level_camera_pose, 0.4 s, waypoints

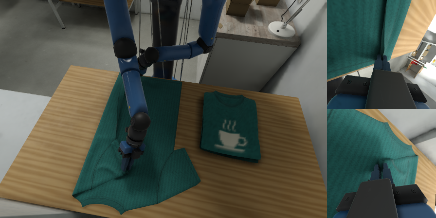R -135 760 155, -30 74 -61, -76 -57 -32, 13. L -180 762 675, -64 76 10, -76 -64 11, 4. Base. Camera 787, 3 86 51, 100 -3 0
R466690289470574439424443468013 L455691419436576510424436511004 B500500500

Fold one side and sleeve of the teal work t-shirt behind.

R466690289469574440424443469018 L455691419437577510424436511019
